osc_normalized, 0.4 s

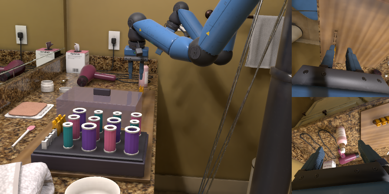R 355 -440 196, 39 -4 -92, 10 99 0, 94. L 449 -150 124, 0 -17 -99, 100 0 0, 33. Base. Camera 356 1045 399, 4 -96 -29, -100 -6 6

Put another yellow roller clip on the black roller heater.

[0.000, 0.000, 0.000, 0.000, 0.000, 0.000, -1.00, -0.119, -0.346, -0.212, 0.000, 0.000, 0.000, 0.30, 0.000, 0.000, 0.000]
